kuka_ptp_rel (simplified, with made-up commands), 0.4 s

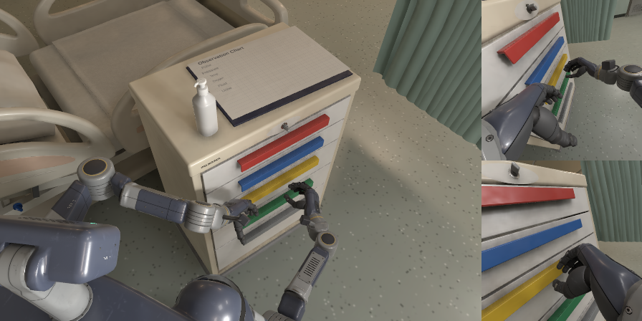R joints 61 32 -46 57 110 -47 -38, 615 -333 123, 48 76 -43, 87 -34 36, 22, tips 15 29 124, 21 65 125, 4 66 125, -12 66 122, -27 68 109. L joints -10 82 -91 88 43 -70 103, 414 -223 208, -8 -36 -93, -99 16 2, 84, tips 14 3 125, 21 -96 125, 4 -97 125, -12 -97 122, -28 -97 106. Torso joints 436. Camera -81 -311 1165, 61 13 -78, 19 -98 -2

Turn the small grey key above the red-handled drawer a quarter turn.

R: PTP_REL {A1 7.65, A2 -6.86, A3 -3.46, A4 21.43, A5 -12.39, A6 12.73, A7 6.75}
R: GRIP(22.4)
L: PTP_REL {A1 -0.01, A2 -0.10, A3 -0.05, A4 -0.11, A5 -0.05, A6 0.10, A7 -0.03}
L: GRIP(84.3)
